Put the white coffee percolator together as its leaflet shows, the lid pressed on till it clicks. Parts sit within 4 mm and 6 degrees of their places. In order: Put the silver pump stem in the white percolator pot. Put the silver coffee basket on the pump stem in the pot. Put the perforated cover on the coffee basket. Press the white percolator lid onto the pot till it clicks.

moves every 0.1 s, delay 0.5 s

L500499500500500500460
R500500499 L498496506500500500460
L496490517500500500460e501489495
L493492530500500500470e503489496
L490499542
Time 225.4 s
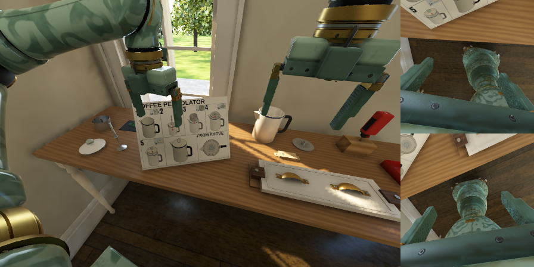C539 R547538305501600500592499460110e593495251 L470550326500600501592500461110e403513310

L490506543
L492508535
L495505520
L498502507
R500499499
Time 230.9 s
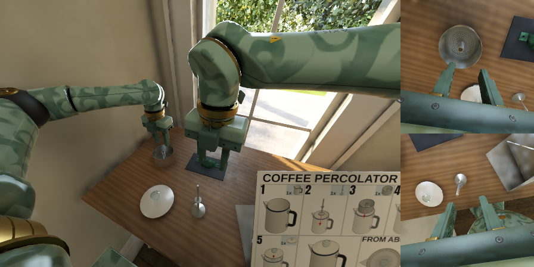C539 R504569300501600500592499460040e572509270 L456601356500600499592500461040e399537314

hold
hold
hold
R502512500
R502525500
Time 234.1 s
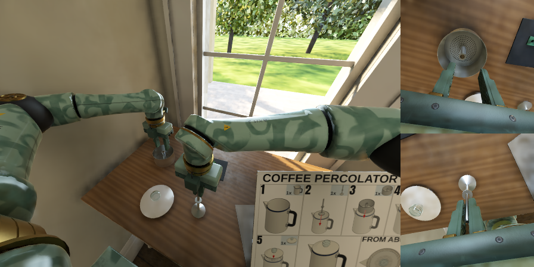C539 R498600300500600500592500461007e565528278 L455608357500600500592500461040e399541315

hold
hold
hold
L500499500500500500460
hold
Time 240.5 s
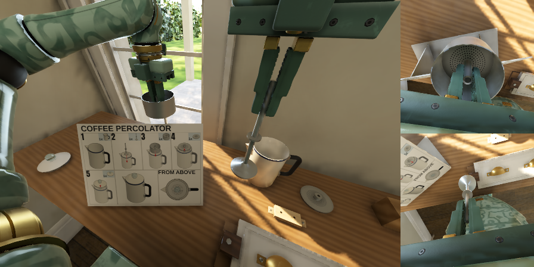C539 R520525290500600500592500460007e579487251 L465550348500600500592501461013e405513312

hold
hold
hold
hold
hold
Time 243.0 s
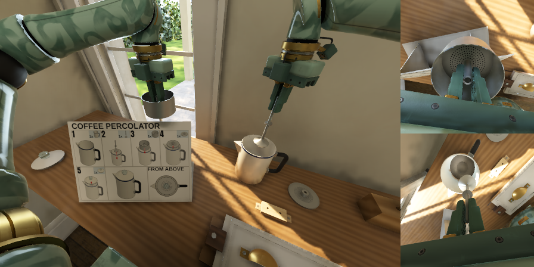C539 R552549336500600499543499410007e575507268 L465550348500600500592500461013e405513312

R499526504
R499538504
R500543503
R500547501
R500549500
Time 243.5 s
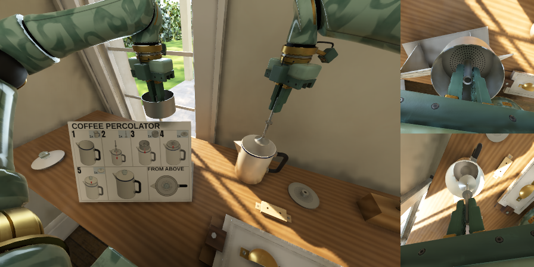C539 R554551339500600500535500406007e573509270 L465550348500600500592500461013e405513312

R500549499
R500546499
R500538499
R500527499
R500513499
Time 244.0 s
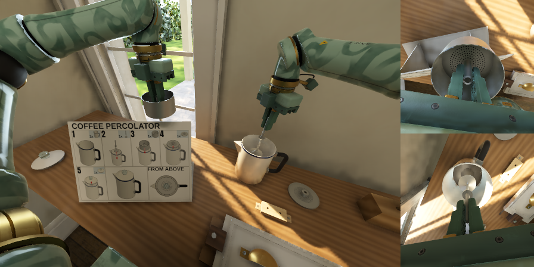C539 R554571341500600500536500407007e579518272 L465550348500600500592500461013e405513312

hold
R500499499
hold
hold
R499501499
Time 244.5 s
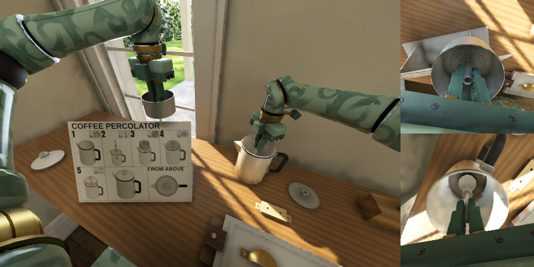C539 R554594341499600500536500407007e583530274 L465550348500600500592500461013e405513312

R499504499
R499506499
R500506500
R500506500
R500506499
R500504499
hold
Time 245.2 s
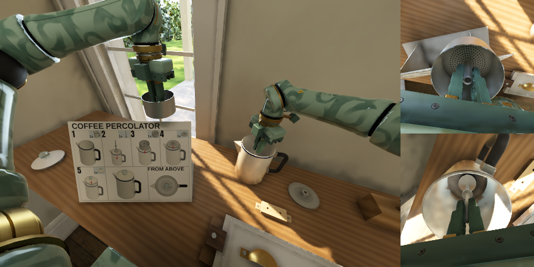C539 R553596340499600500536500407007e583532274 L465550348500600500592500461013e406513312

hold
hold
R500502499500500499533
hold
hold
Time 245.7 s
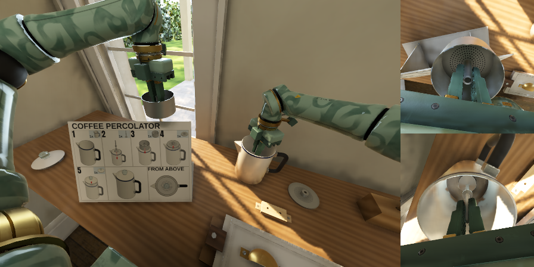C539 R553599341499600500536501407007e583533275 L465550348500600500592500461013e406513312

hold
R500492499 L508499498
R500479500 L522498497
R501466499 L536498496
R501456497 L545499495
R505459487500500501504 L550500494
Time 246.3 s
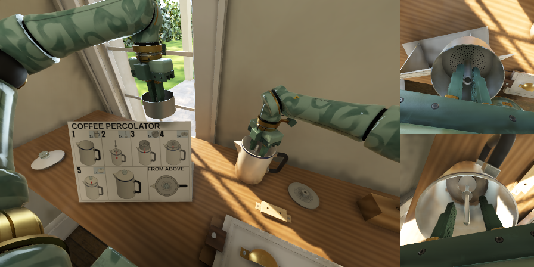C539 R553599340500600500536500407040e583533275 L465550348500600500592500461013e406513312

R513472471 L553501494
R521489460 L554502493
R525501456e545498472 L556504493
R527511460 L555507494
R532519466499501499500 L553510495
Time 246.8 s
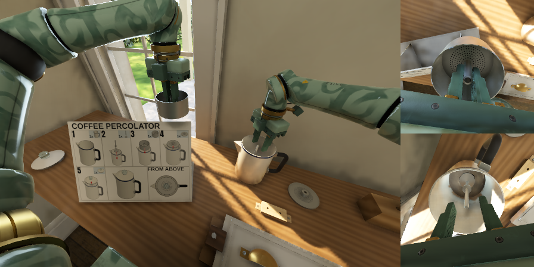C539 R554586340500600500536500407040e582526273 L478550347499600500592501461013e416510316

R536524474 L552513495
R538527481499500500500 L552516494500501499500
R539529486 L550521495
R540531490 L547526496
R539531493 L545530496
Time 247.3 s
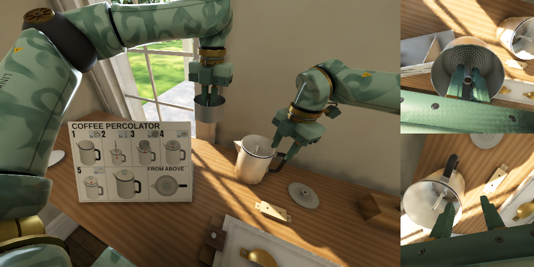C539 R564581322499600501536501407044e603521260 L507552345499600500592501461013e441507320

R537529496 L543532496
R532525498 L538529497
R526520498 L529523498
R517513499 L518515498
hold
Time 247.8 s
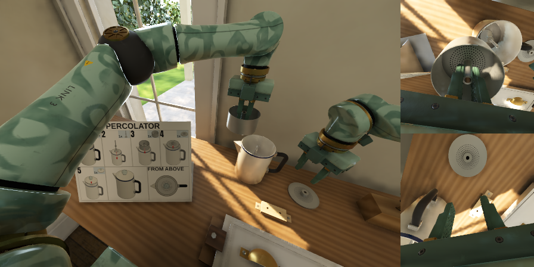C539 R585596312500600500535500406044e616528248 L534562343499600500592501460013e468514319

R500500500
L499499500500500499500
hold
hold
hold
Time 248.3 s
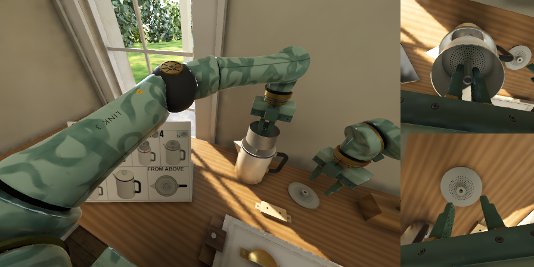C539 R600609311499600500535500406044e620535244 L552576342499600500592501460013e486525313

hold
L499498499
hold
hold
hold
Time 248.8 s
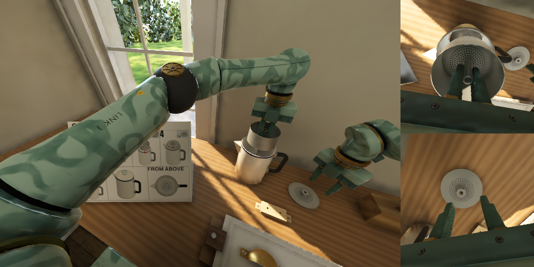C539 R601609311500600500535500406044e620535244 L552576342500600500592500460013e486525313

L498504500
L497510501
L497514501
L498516501
L500521500
L500526499
L500530499
